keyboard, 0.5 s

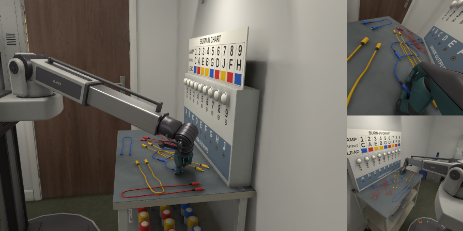R 26 473 968, -9 100 1, 6 0 100, 6, tips 17 29 104, 18 66 105, 6 34 82, -9 31 76, -18 31 67. Base. Camera 469, 1 23 97, 100 -2 0

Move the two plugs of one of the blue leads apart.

> d2 r18 w2 e1 z2 thumb 1 0 1 middle 0 2 3 ring 0 1 2 little 0 1 3
